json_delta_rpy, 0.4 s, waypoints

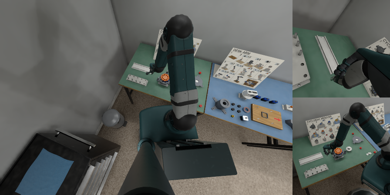R 558 77 141, 1 0 -100, 99 12 1, 1, tips 15 37 124, 24 52 126, 7 55 125. Base. Camera -4 169 926, 36 -2 -93, -7 -100 0

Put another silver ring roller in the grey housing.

{"arm": {"position": {"x": -0.9, "y": -95.2, "z": 20.6}, "rotation": {"roll": -0.3, "pitch": 0.2, "yaw": -10.5}, "thumb": {"thumb_x": 0.8, "thumb_y": 6.4, "thumb_z": -1.8}, "index": {"index_x": -0.7, "index_y": -3.2, "index_z": -1.2}, "middle": {"middle_x": -0.1, "middle_y": -4.1, "middle_z": -2.2}}, "base": {"forward": -0.5, "left": 0.0, "turn_left": 0.0}}
